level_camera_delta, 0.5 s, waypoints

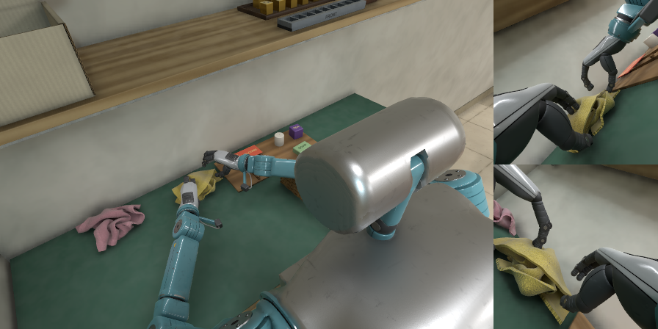R -173 745 823, -60 74 29, -67 -67 33, 44, tips 15 17 124, 21 76 125, 4 76 125. L -228 755 708, -14 74 66, 15 67 -73, 53, tips 15 -13 124, 21 -81 125, 4 -81 125. Base. Camera 794, -4 66 75, 100 6 0

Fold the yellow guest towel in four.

R501504501500500500501t500500500i500500500m500501500 L500500500500500500501t500500500i500500500m500501500 B500500500
